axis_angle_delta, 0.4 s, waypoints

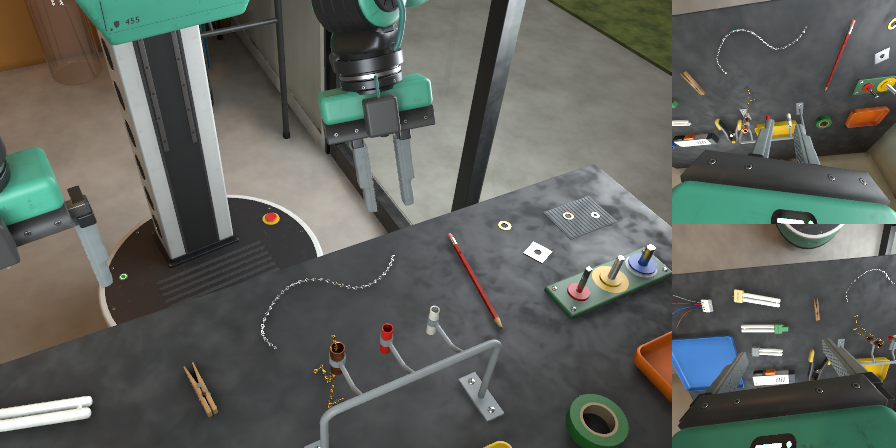R 652 -316 253, 0 0 -100, 0 100 0, 110. L 653 43 203, 42 -5 -91, 36 93 12, 30. Camera 1039 -256 637, -61 37 -70, 51 86 0

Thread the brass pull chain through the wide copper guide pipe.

done
